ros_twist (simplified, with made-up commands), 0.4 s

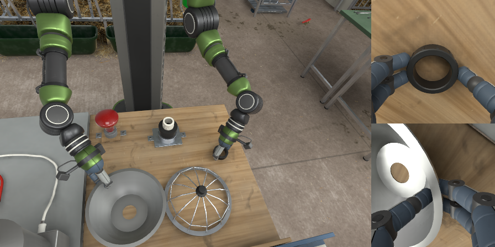R 692 48 57, 20 28 -94, -55 -76 -34, 0, tips 0 -8 145, 12 7 146, -12 8 146. L 494 428 0, 0 0 -100, 83 -56 0, 52, tips 0 35 145, 12 -34 147, -12 -34 147. Base. Camera 932 232 715, -61 5 -79, -7 99 12

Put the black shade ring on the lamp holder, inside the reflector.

right_twist: {linear: {x: 0.000, y: 0.000, z: 0.000}, angular: {x: 0.00, y: 0.00, z: 0.00}}
right_gripper: {position: 0.000}
right_thumb: {thumb_x: 0.000, thumb_y: 0.061, thumb_z: -0.058}
right_index: {index_x: 0.000, index_y: -0.057, index_z: -0.039}
right_middle: {middle_x: 0.000, middle_y: -0.056, middle_z: -0.040}
left_twist: {linear: {x: -0.001, y: 0.000, z: 0.006}, angular: {x: 0.00, y: 0.00, z: 0.00}}
left_gripper: {position: 0.033}
left_thumb: {thumb_x: 0.000, thumb_y: -0.055, thumb_z: -0.019}
left_index: {index_x: 0.000, index_y: 0.044, index_z: -0.012}
left_middle: {middle_x: 0.000, middle_y: 0.045, middle_z: -0.012}
cmd_vel: {linear: {x: 0.000, y: 0.000}, angular: {z: 0.000}}
